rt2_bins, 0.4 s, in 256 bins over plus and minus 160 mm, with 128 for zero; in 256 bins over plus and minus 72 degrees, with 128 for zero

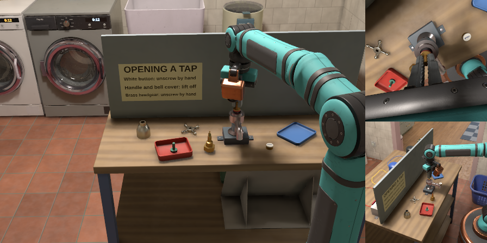R 595 -75 996, 0 0 -100, -69 -72 0, 8. Camera -412 582 1646, 78 -35 -52, -42 -91 -2

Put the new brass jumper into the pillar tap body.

0 128 128 122 128 128 128 255
